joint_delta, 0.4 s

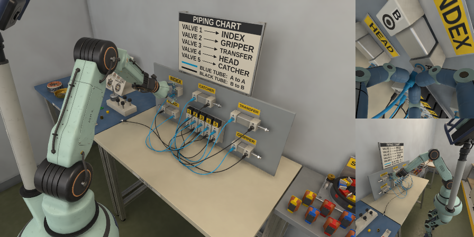R joints -26 26 100 80 -25 -5, 650 210 234, 82 -3 -57, 25 -88 41, 13, tips 0 -17 131, 8 5 129, -14 8 132. Torso joints 289. Base. Camera -125 -561 799, 61 58 -55, 69 -72 0

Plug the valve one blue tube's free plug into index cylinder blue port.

R486511590177365826507t500499501i507504503m498501500 B500500500
